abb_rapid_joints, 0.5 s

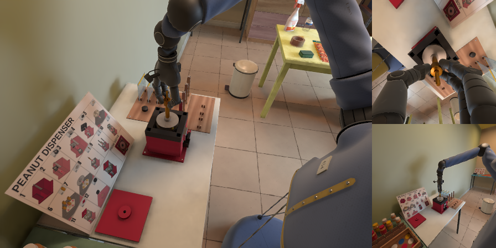R joints 138 19 -124 106 -64 37 -162, 714 -55 260, 3 -3 -100, 89 -45 4, 16, tips 0 -18 176, 15 20 177, -15 21 178. Torso joints 497. Base. Camera 402 451 788, 28 -61 -74, -89 -46 5
MoveAbsJ [138.4,19.3,-123.9,106.3,-64.4,37.1,-161.8], vmax, fine, tool0;
g_MoveTo 16.0;
Set_thumb [0.0,-17.8,176.1];
Set_index [15.2,20.3,177.2];
Set_middle [-15.2,21.2,177.9];
Set_torso [496.6];
Set_base [0.0,0.0,0.0];

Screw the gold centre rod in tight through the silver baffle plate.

MoveAbsJ [134.8,21.1,-119.5,104.6,-69.1,36.9,-125.5], vmax, fine, tool0;
g_MoveTo 1.1;
Set_thumb [0.0,-9.0,173.4];
Set_index [15.2,13.3,175.2];
Set_middle [-15.2,10.1,173.8];
